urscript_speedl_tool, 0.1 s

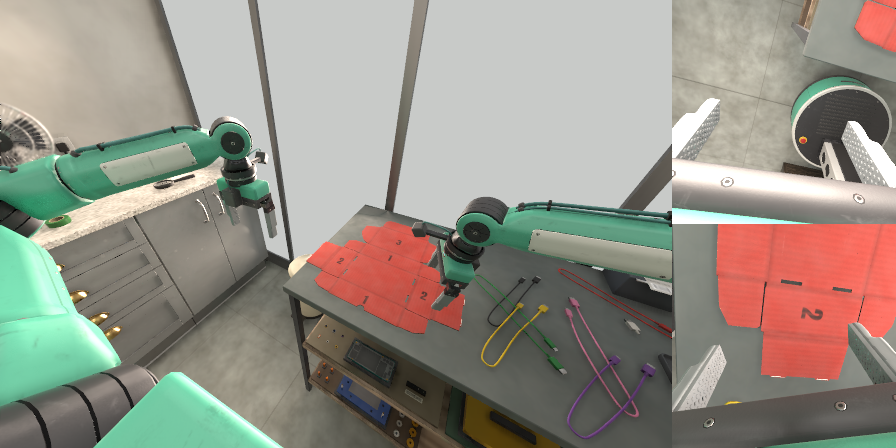R 242 428 369, -10 98 17, 22 -14 96, 110. L -205 318 455, 0 100 0, 90 0 -43, 110. Base. Camera 547, 0 57 82, 100 0 0

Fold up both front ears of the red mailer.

speedl(in_tool([-0.014, -0.015, -0.007, 0.31, -0.29, 0.61]), a=5) # right
rq_move(0) # right
speedl(in_tool([0.000, 0.000, 0.000, 0.00, 0.00, 0.00]), a=5) # left
rq_move(0) # left
set_base([0.000, 0.000, 0.00])
